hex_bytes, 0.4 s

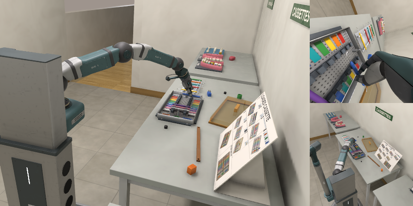R 264 586 1477, 41 88 -24, 35 9 93, 0, tips 15 37 124, 16 57 125, 7 45 62. Base. Camera 656, 3 41 91, 100 -7 0

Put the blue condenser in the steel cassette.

800800800800800800FFF8008008008008008008008008003EB7E08D0
